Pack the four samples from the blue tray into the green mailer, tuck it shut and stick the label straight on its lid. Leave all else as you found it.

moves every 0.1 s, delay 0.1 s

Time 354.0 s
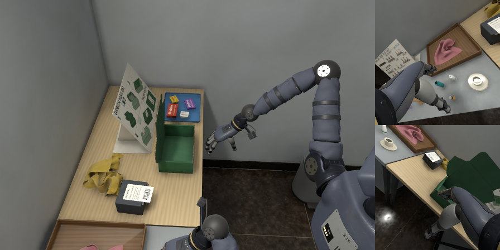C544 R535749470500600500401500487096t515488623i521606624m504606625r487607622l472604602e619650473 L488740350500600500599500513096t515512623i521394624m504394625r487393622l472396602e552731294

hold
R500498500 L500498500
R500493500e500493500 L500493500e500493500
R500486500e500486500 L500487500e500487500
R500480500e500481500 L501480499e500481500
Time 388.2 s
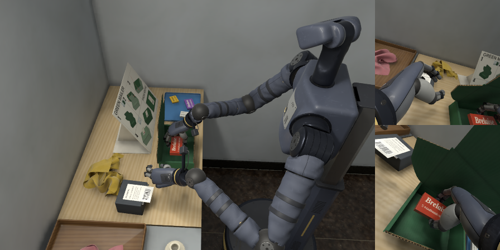C544 R485760487500600500400500505050t515514624i524579625m507579626r490543556l478542551e573734531 L466738438476559577596500529030t515475624i523431625m507431625r490459566l479461559e559727354

hold
hold
R500511500
R500523500
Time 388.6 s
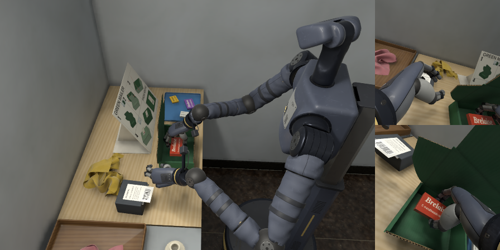C544 R485760487500600499400500505050t515514624i524579625m507578626r490543556l478542551e573735531 L466738438476559577596500529030t515475624i523431625m507431625r490459566l479461559e559727354

R500533500
R500536501
R501534500
R501528500
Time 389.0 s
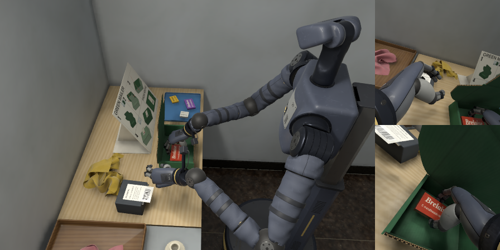C544 R485774488501600499400501505050t515514624i524579625m507578626r490543556l478542551e576737530 L466738438476559577596500529030t515475624i523431625m507431625r490459566l479461559e559727354

R500520499
R500513500
R500507500
hold
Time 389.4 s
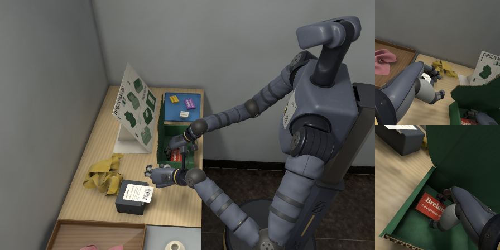C544 R485782487500600499400500505050t515514624i524579625m507578626r490543556l478542551e578739528 L466738438476559577596500529030t515475624i523431625m507431625r490459566l479461559e559727354

hold
hold
Rt500509499i499496500m500495499
R500499500t499500500i500499500m500499500
R500498500t500499500i500502500m500502500
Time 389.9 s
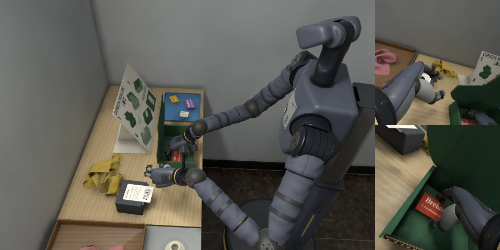C544 R485783487500600499400500505050t515513624i524579625m507579625r490543556l478542551e578739528 L466738438476559577596500529030t515475624i523431625m507431625r490459566l479461559e559727354

R500497500t500498500i500503500m500503500
R500493500t500497500i500504500m500504500
R500487500t500493500i500507500m500507500r500499502l500499501
R500475501t500495500r500498506l500499503
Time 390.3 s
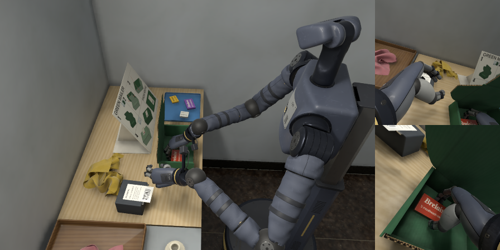C544 R485780487500600499400500505058t515510624i524583626m507583626r490543556l478542551e578739529 L466738438476559577596500529030t515475624i523431625m507431625r490459566l479461559e559727354

R500464501r500499504l500499503e491493507
R500457501r500497504l501499505
R501458505r500499505l500500503
R502466519500498499500l500500503
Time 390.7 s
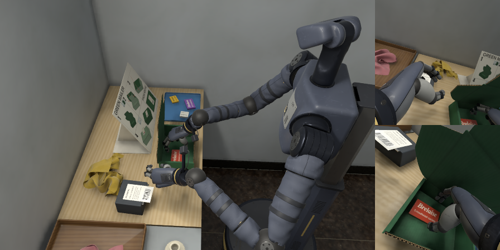C544 R485765488500600499400500505067t515506624i524587625m507587626r490540561l478540556e575736531 L467738438476559577596500529030t515475624i523431625m507431625r490459566l479461559e559727354

R503476535501497499500r500501503e500488532
R504487546500496500500e508489540
R505496552500496500500t500501500r500500501l501500501
R506500553500496500500
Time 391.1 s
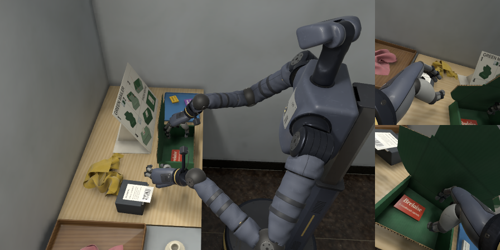C544 R486756503500600500400500501067t515506624i524588625m507588626r490540565l478540558e575732542 L466738438476559577596500529030t515475624i523431625m507431625r490459566l479461559e559727354

R505500553500496500500
R505500553500496500500l500499501
R505500553500496500500
R507501553500496500500
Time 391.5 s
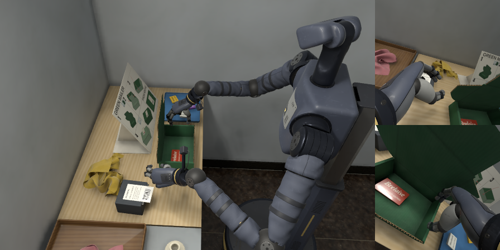C544 R489756525500600500400500495066t515506624i524588625m507588626r490540566l479540559e584729556 L467738438476559577596500529030t515475624i523431625m507431625r490459566l479461559e559727354

R508502553500496500500
R509503552500496500500
R510503552500496500500
R512503552500496500500
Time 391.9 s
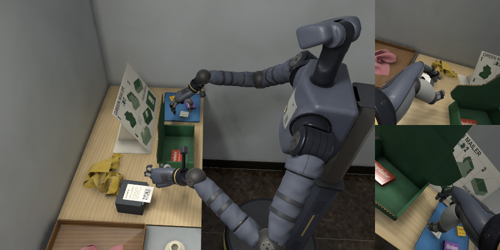C544 R492757548500600500401500489066t515506624i524588625m507588626r490540566l479539559e592724567 L467738438476559577596500529030t515475624i523431625m507431625r490459566l479461559e559727354

R513504552500496500500
R513505551500496499500
R513505551500496500500
R513504551500496500500
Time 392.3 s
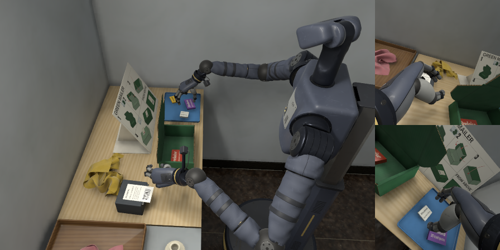C544 R498759570501600500402501482066t515506624i524588625m507588626r490540566l479539559e599718575 L467738438476559577596500529030t515475624i523431625m507431625r490459566l479461559e559727354

R513504550500496500500
R510505542500497500500
R507507532500498500500
R505510518
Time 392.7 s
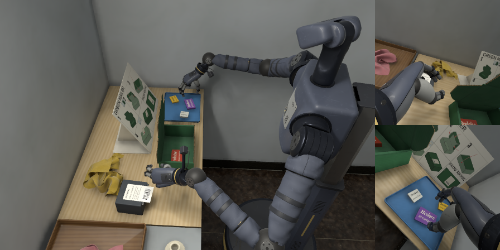C544 R503761589500600499403500478066t515506624i524588625m507588626r490540566l479539559e603714579 L467738438476559577596500529030t515475624i523431625m507431625r490459566l479461559e559727354

R502511507
R501508501
hold
hold
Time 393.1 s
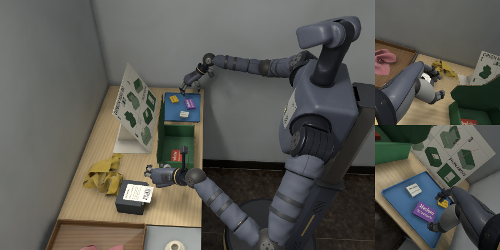C544 R504765592500600499403500477066t515506624i524588625m507588626r490540566l479539559e602714579 L467738438476559577596500529030t515475624i523431625m507431625r490459566l479461559e559727354

hold
R499509499500499500500
R499519499
R499526498
R499528499
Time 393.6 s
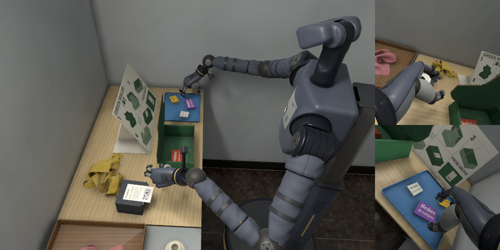C544 R504769592500600499403500476066t515506624i524588625m507588626r490540566l479539559e601715577 L467738438476559577596500529030t515475624i523431625m507431625r490459566l479461559e559727354

R499526499
R500520500501500501500
R500514500
R501511501
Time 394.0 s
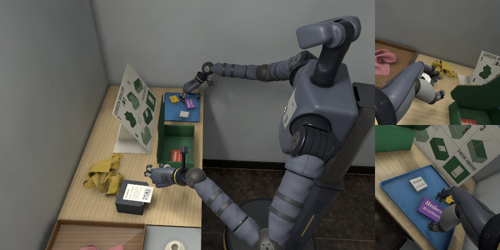C544 R503779592500600500403500476066t515506624i524588625m507588626r490540566l479539559e599719574 L466738438476559577596500529030t515475624i523431625m507431625r490459566l479461559e559727354

R500506500
hold
R500500500
hold
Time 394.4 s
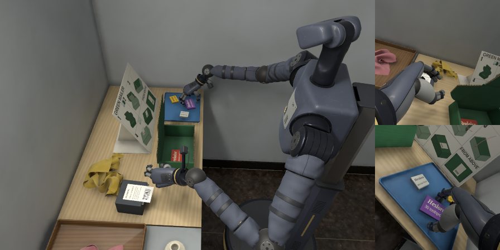C544 R503782592500600500403500476066t515506624i524588625m507588626r490540566l479539559e599720573 L466738438476559577596500529030t515475624i523431625m507431625r490459566l479461559e559727354

Rt500505500i500496500m500496500
Rt500512500i500488500m500488500
Rt500512500i500488500m500488500
Rt500511500i500488500m500487500
Rt500499500i500499500m500499500
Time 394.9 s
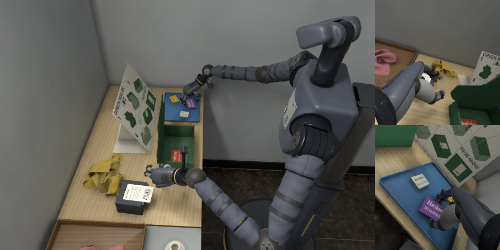C544 R503782592500600500403500476047t515515624i524577626m507577626r490540566l479539559e599720573 L467738438476559577596500529030t515475624i523431625m507431625r490459566l479461559e559727354

Rt500506499i499498499m500498498r500500499
Rt501514498i499496499m499496498r500500497l501500497
Rt501518497i499493499m499493498
Ri499492499m500492498r500500497
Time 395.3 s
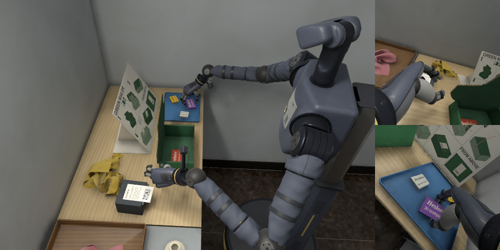C544 R503782592500600500403500476046t515516624i524577625m506577625r490540564l479539558e599720573 L467738438476559577596500529030t515475624i523431625m507431625r490459566l479461559e559727354

Rt501517497i499490499m500490498r500500497l501500498
Rr500500497l500500498
Rr500500497l500500498
Rr500500497l500500498
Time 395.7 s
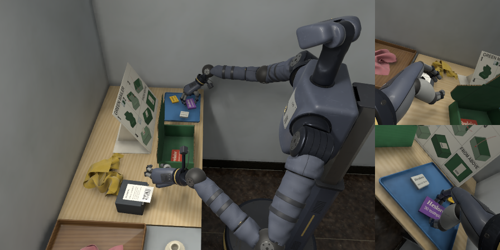C544 R503782592500600500403500476045t515517624i523576626m506576625r491540560l479539555e599720573 L467738438476559577596500529030t515475624i523431625m507431625r490459566l479461559e559727354

hold
Rr500501498l500501498
hold
R500499500
R500491500r499501499l500501499
R500480500
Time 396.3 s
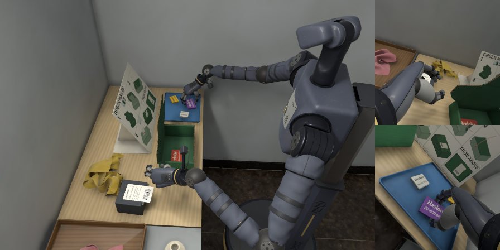C544 R503782592500600500403500476045t515517624i523576626m506576625r491541557l479540552e599720573 L467738438476559577596500529030t515475624i523431625m507431625r490459566l479461559e559727354

R500468498500501500500
R499461493500502500500r500502499l500501499
R496461480500504500500
R492467466499505499500
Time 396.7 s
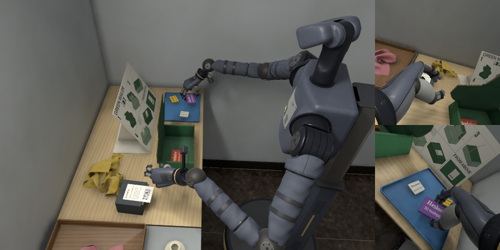C544 R503770591500600500403500477045t515517624i523576626m506576625r490542556l478541551e602717577 L467738438476559577596500529030t515475624i523431625m507431625r490459566l479461559e559727354

R490479455499505499500
R488489450500505500500
R488494447500505500500
R488494447500505500500
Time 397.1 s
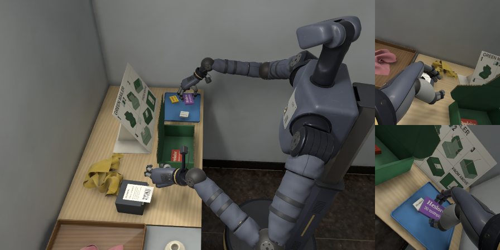C544 R499760574500600500401500485045t515517624i523576626m506576625r490543556l478542551e602717576 L467738438476559577596500529030t515475624i523431625m507431625r490459566l479461559e559727354

R488494447500505500500
R488495447499504500500
R487494447499504500500
R488495447500505500500
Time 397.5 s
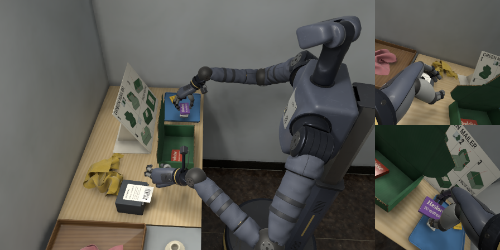C544 R494758551500600500400500492045t515517624i523576626m506576625r490543556l478542551e595723569 L467738438476559577596500529030t515475624i523431625m507431625r490459566l479461559e559727354

R489497447500505500500
R490498447500505500500
R491499447500505500500
R493501450500504500500
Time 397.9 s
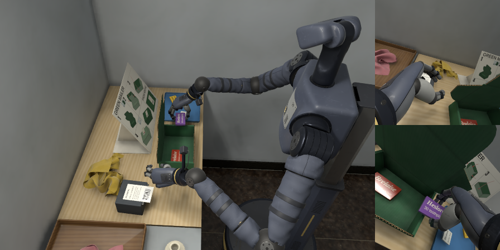C544 R488757529500600500400500499045t515517624i523576626m506576625r490543556l478542551e585728558 L467738438476559577596500529030t515475624i523431625m507431625r490459566l479461559e559727354

R495506463500503500500e486505479
R497511478
R499509492t500518497
R500504498500500500500
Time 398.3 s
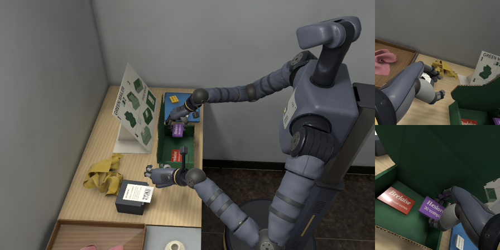C544 R486759512500600500400500504045t515517624i523576626m506576625r490543556l478542551e579731549 L466738438476559577596500529030t515475624i523431625m507431625r490459566l479461559e559727354

hold
hold
R500511500
R500523501
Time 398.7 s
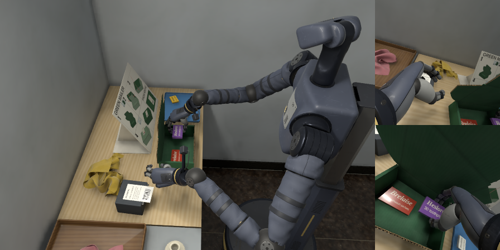C544 R486760512500600500400500504045t514517624i523576626m506576625r490543556l478542551e579731548 L467738438476559577596500529030t515475624i523431625m507431625r490459566l479461559e559727354

R501533501
R500536500
R500534500
R500528500
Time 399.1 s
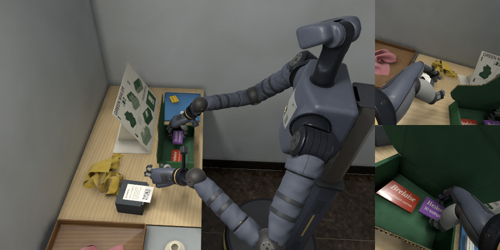C544 R486772512501600500400501504045t514517624i523576626m506576625r490543556l478542551e582734546 L467738438476559577596500529030t515475624i523431625m507431625r490459566l479461559e559727354

R501521500
R501514500
R500507500
R500503500
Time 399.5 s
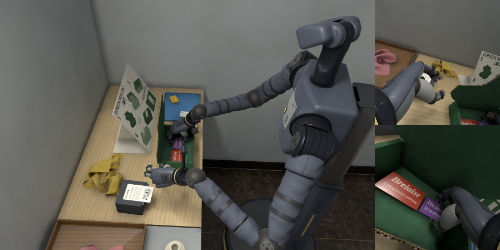C544 R486782512500600500400500504045t514517624i523576626m506576625r490543556l478542551e584736544 L466738438476559577596500529030t515475624i523431625m507431625r490459566l479461559e559727354

hold
hold
R500499500t501509499i500495499m500495499
Rt500499500i500499500m500499500
R500498500t500499500i500502500m500502500
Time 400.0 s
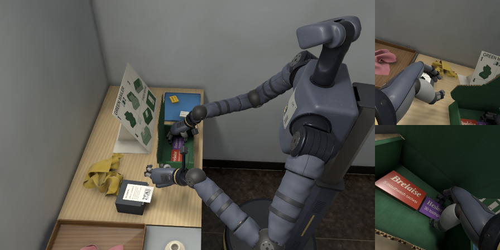C544 R486782512500600500400500504045t514516624i524576626m506576626r490543556l478542551e584736544 L467738438476559577596500529030t515475624i523431625m507431625r490459566l479461559e559727354

R500497500t500498500i500503500m500503500
R500491500t500498500i500504500m500504500
R500483500t500493500i500508500m500507500r500499502l500499501
R500471501t500491500i500510500m500510500r500497503l501498505
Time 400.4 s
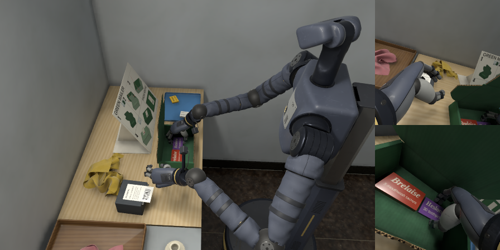C544 R486780512500600500400500504052t514513624i524580626m506580626r490543556l478542551e584736544 L467738438476559577596500529030t515475624i523431625m507431625r490459566l479461559e559727354

R500461501t501493500r500498506l500499504
R501455504r500499504l500500504
R502457509500502500500l501499504
R504469526500509499500r500500502e498491515
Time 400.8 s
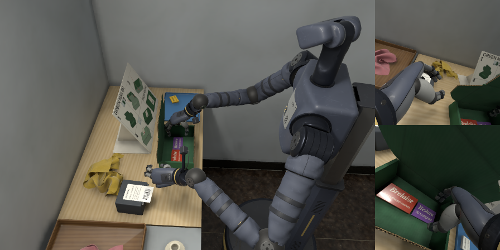C544 R486763513500600500400500504069t515505624i524589626m507589626r490540561l478541556e581733547 L466738438476559577596500529030t515475624i523431625m507431625r490459566l479461559e559727354

R505482542500517499500r500500502l501499503e505493516
R506493552500520500500r500500502e511496515
R505498555500521500500r500500502e512497514
R502502556500521499500r500500502
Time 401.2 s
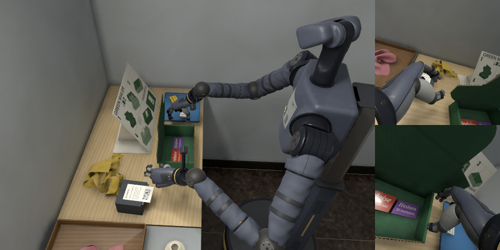C544 R488756531500600500404500528070t515504624i524589626m507589626r490540564l479539559e583730553 L466738438476559577596500529030t515475624i523431625m507431625r490459566l479461559e559727354

R498502555500521500500r500500502
R495503554501521500500
R493504555501521500500
R492504555500521500500
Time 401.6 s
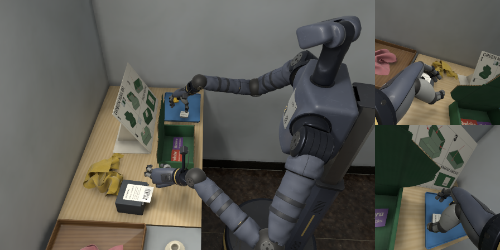C544 R487758554500600499417501556070t515504624i524589626m507589626r490540566l479539559e585729557 L467738438476559577596500529030t515475624i523431625m507431625r490459566l479461559e559727354

R491504554500520500500
R490503554501520500500
R490503554501520500500
R491504554501521500500
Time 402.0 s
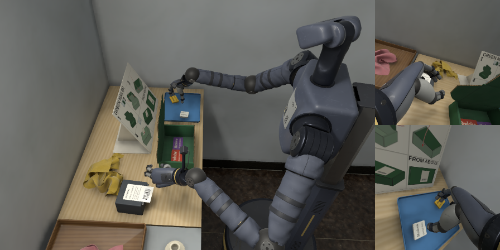C544 R484759578500600499438501578070t515504624i524589626m507589626r490540566l479539559e580725558 L467738438476559577596500529030t515475624i523431625m507431625r490459566l479461559e559727354

R491504553501520500500
R492505545501517500500
R493506535501514501500
R496509520501508501500
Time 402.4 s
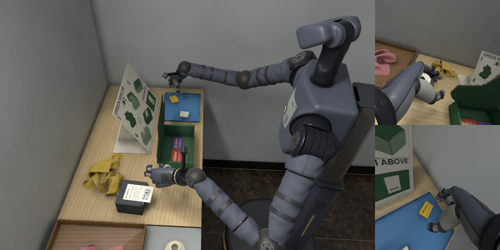C544 R481761599501600499461501592070t515504624i524589626m507589626r490540566l479539559e571717558 L466738438476559577596500529030t515475624i523431625m507431625r490459566l479461559e559727354

R499510509501503500500
R500508502
hold
hold
